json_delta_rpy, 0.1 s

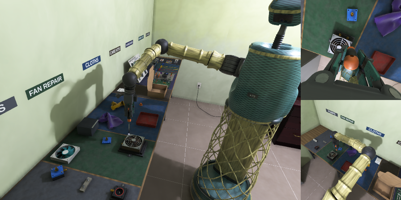R 732 -556 240, 1 0 -100, -82 -58 -1, 31. Base. Camera 1353 160 858, -66 -58 -48, -68 73 6

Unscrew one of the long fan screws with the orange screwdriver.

{"arm": {"position": {"x": -0.1, "y": 1.0, "z": -0.5}, "rotation": {"roll": 0.1, "pitch": 0.0, "yaw": -10.9}, "grip": 0.00}}
